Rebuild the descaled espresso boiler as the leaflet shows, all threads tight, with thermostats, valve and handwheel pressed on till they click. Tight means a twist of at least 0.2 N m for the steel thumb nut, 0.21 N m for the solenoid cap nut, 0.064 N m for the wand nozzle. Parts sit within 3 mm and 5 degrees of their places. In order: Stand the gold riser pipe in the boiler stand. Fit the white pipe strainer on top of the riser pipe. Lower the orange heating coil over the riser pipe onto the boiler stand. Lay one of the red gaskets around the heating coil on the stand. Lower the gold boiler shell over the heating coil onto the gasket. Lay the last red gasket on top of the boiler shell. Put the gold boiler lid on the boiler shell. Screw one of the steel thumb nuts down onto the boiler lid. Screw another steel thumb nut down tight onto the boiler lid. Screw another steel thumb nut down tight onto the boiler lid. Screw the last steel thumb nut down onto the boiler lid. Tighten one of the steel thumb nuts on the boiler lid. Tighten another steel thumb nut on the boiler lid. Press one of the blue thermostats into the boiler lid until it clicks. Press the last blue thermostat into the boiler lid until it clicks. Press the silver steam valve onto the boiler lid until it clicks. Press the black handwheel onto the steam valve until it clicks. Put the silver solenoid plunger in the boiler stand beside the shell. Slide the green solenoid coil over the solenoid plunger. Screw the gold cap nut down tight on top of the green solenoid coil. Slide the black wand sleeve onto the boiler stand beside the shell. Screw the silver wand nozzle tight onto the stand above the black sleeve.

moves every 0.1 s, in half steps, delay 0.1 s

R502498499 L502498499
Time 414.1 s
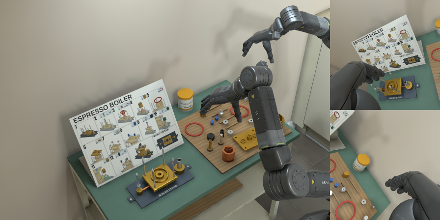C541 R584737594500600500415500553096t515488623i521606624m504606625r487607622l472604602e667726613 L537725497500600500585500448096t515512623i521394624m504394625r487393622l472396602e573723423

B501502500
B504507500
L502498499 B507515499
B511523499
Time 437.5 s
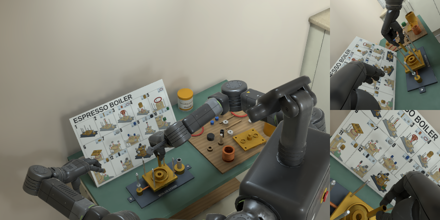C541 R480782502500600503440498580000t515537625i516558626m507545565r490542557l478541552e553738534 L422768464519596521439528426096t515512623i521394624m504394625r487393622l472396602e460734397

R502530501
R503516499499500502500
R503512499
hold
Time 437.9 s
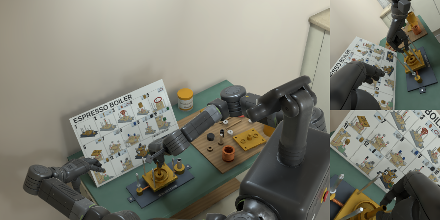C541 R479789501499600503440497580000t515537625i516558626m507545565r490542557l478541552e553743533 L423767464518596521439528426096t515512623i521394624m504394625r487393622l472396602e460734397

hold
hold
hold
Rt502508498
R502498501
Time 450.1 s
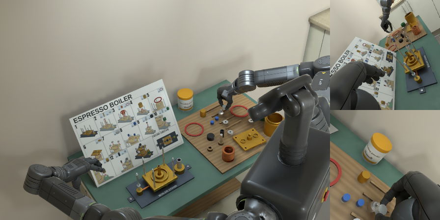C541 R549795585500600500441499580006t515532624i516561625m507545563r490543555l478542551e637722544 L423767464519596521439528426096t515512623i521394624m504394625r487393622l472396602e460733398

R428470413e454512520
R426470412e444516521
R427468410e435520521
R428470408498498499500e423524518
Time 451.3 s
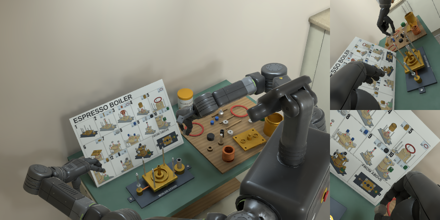C541 R504777531500600500440500580006t516532624i516561625m507545563r490543555l478542551e588732550 L423768464519596521439528426096t515512623i521394624m504394625r487393622l472396602e460734397

R429472411
R428476413e391496457
R432500418e401500451
R438526423e417514448
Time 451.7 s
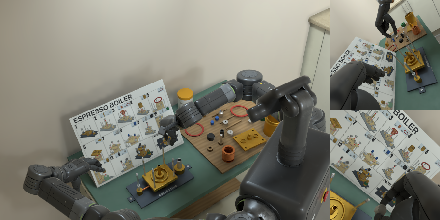C541 R489772513500600500440500580006t516532624i516561625m507545563r490543555l478542551e565733543 L423767464519596521439528426096t515512623i521394624m504394625r487393622l472396602e460733397

R459554447e449530460
R479566472e478536474
R497556494e499528490
R503534499
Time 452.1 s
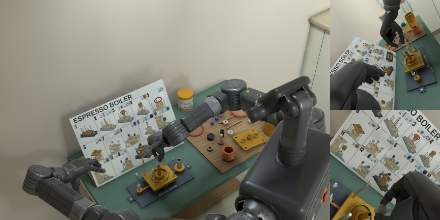C541 R479782501500600500440500580006t516532624i516561625m507545563r490543555l478542551e553737535 L422767464519596521439528426096t515512623i521394624m504394625r487393622l472396602e460733397

R503518502t500507498
R503514499
hold
hold
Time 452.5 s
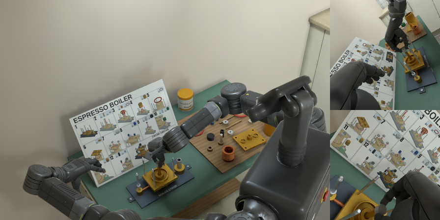C541 R479788501500600500440500580006t516532624i516561625m507545563r490543555l478542551e554740534 L423767464519596521439528426096t515512623i521394624m504394625r487393622l472396602e460733397

R502498501
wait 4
R503500502
hold
hold
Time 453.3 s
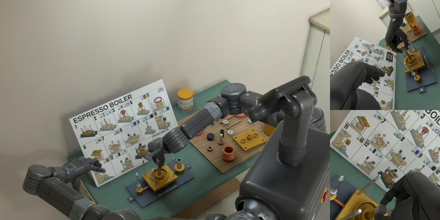C541 R479788501500600500440500580006t516532624i516561625m507545563r490543555l478542551e554740534 L422767464519596521439528426096t515512623i521394624m504394625r487393622l472396602e460733397

hold
R504498500502500501500
R506498501504500500500
R506504501
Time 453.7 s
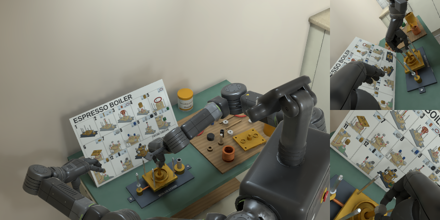C541 R479788502500600501440499580006t516532624i516561625m507545563r490543555l478542551e554741534 L422767464519596521439528426096t515512623i521394624m504394625r487393622l472396602e460733397

R503508499
R502510501
R502510501
R502510501
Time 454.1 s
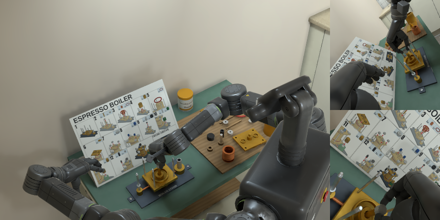C541 R479790502500600502440499580006t516532624i516561625m507545563r490543555l478542551e554741534 L423767464519596521439528426096t515512623i521394624m504394625r487393622l472396602e460733397

R503508499
R503504499
hold
hold
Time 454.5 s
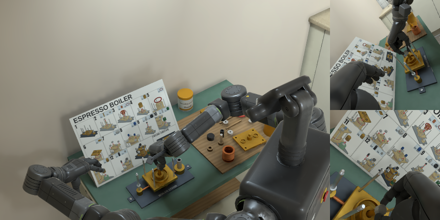C541 R480792502500600502440499580006t516532624i516561625m507545563r490543555l478542551e554742534 L423767464519596521439528426096t515512623i521394624m504394625r487393622l472396602e460733397

hold
Rt500504499i501496499
Rt499500500i500499500
Rt500499500i500501500
Rt500498500i499502500
Rt501498500i500502500
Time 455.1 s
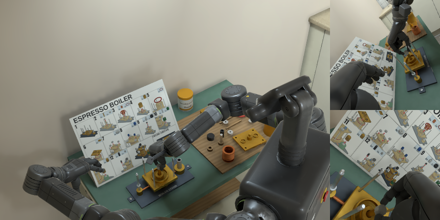C541 R480792502500600502440499580008t515531624i516562625m507545563r490543555l478542551e554742534 L423767464519596521439528426096t515512623i521394624m504394625r487393622l472396602e460733397

Rt501497500i500503500
Rt500497500i500503500m500500502r500499502l500499501
Rm500499505r500498506l501498505
Ri499502500m500500506r500499504l500499504
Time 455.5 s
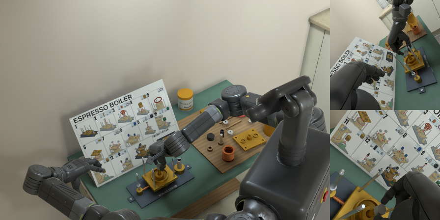C541 R480792502500600502440499580013t516528624i516565625m507545564r490543556l478542551e554742534 L422767464519596521439528426096t515512623i521394624m504394625r487393622l472396602e460733397

Rr500497504l501498504
Rm499501504r500499505l500499504
Rl501499504
Rr500501503
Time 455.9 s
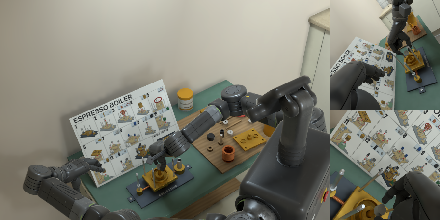C541 R480792502500600502440499580015t516527624i515567625m507544570r490540562l478539556e554742534 L423767464519596521439528426096t515512623i521394624m504394625r487393622l472396602e460733397

Rm500500502r500500502
Rl500500501
R502496501t499497500i500502500m500500502
R502482501t499491500i500508500
R503462499t499486500i500513500m500499501
